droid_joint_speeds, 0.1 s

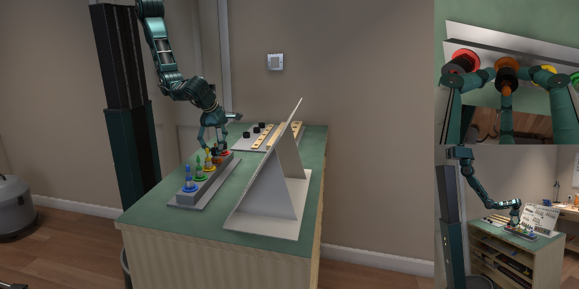R joints 39 26 74 39 -113 77, 445 -212 952, 0 0 -100, -25 -97 0, 36, tips 0 -26 152, 23 13 152, -23 13 152. Torso joints 831. Base. Camera 905 -1141 1332, -41 85 -33, 91 42 -7

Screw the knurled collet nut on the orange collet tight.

[0.00, 0.01, -0.02, 0.00, 0.01, 0.00, 0.80, 0.000, 0.015, 0.000, -0.012, -0.004, 0.000, 0.021, -0.012, 0.000, 0.000, 0.000, 0.000, 0.00]
